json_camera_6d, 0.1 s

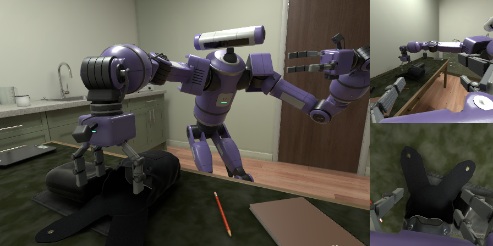R -161 142 469, 2 98 19, -90 -7 43, 128. L 401 -204 733, -99 11 0, -5 -39 92, 128. Camera 329, -3 -97 -22
{"right": {"position": [-0.161, 0.142, 0.469], "rotation": [-0.439, 0.179, -0.881, -0.898, -0.066, 0.434], "gripper": 0.128}, "left": {"position": [0.401, -0.204, 0.733], "rotation": [-0.096, -0.916, -0.389, -0.045, -0.386, 0.921], "gripper": 0.128}}

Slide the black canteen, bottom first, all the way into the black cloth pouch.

{"right": {"position": [-0.184, 0.122, 0.481], "rotation": [-0.581, 0.157, -0.799, -0.814, -0.105, 0.571], "gripper": 0.128}, "left": {"position": [0.400, -0.205, 0.734], "rotation": [-0.096, -0.916, -0.388, -0.046, -0.386, 0.922], "gripper": 0.128}}
